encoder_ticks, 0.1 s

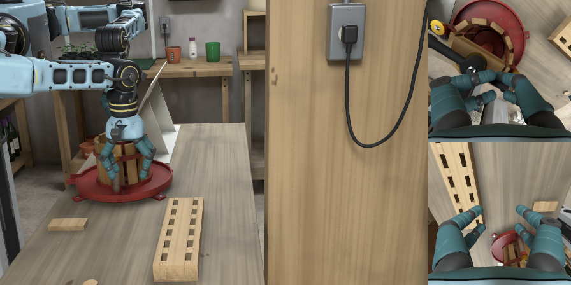R joints 69 87 -81 126 82 -81 -133, 363 -340 170, 0 0 -100, -99 13 0, 53, tips 18 -35 131, 19 34 131, -19 35 131, -19 -34 131. L joints 93 3 -96 105 91 -84 -141, 317 -80 212, 0 1 -100, 47 -88 0, 0, tips 1 -1 132, 19 -13 105, -19 -12 106, -19 13 106. Torso joints 746. Base. Camera 492 -1395 596, 6 94 -33, 100 -7 -3
2837,3035,1123,3482,2980,1125,537,53,18,-35,131,19,34,131,-19,35,131,-19,-34,131,3101,2085,961,3241,3080,1087,447,0,1,-1,132,19,-13,105,-19,-12,106,-19,13,106,746,0,0,2048

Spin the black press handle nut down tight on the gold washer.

2837,3033,1123,3481,2980,1125,537,53,18,-35,131,19,34,131,-19,36,131,-19,-34,131,3098,2076,963,3284,3074,1089,500,0,1,0,132,19,-13,105,-19,-13,106,-19,13,106,746,0,0,2048
